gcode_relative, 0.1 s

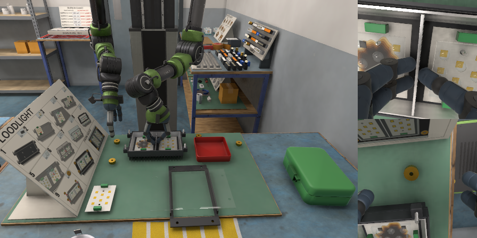R 376 -148 855, -2 0 -100, -100 0 2, 97, tips 0 -58 146, 12 56 147, -12 57 147. L 432 21 819, 0 -9 -100, 0 100 -9, 3, tips 0 10 144, 12 -10 145, -12 -11 145. Base. Camera 1183 70 1347, -87 4 -50, 5 100 1

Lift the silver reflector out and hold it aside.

T1 G91 G1 X0.0 Y0.0 Z0.0 A0.0 B0.0 C0.0 S97.9
T2 G91 G1 X-0.1 Y-0.2 Z-0.5 A0.0 B0.0 C0.0 S7.2
T2 M100 (thumb) 0.0 4.4 2.3
T2 M100 (index) 0.0 -2.6 1.4
T2 M100 (middle) 0.0 -1.5 1.4
